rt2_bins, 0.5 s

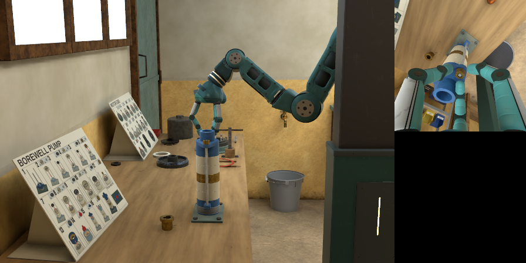R 148 444 255, -14 7 -99, 6 -99 -8, 30, tips 0 -23 152, 20 12 152, -20 12 152. Base. Camera -1365 371 565, 98 7 -20, 7 -100 -2

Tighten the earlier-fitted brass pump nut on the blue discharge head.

0 128 128 159 128 128 128 203 128 128 128 128 128 128 128 128 128 128 128 128
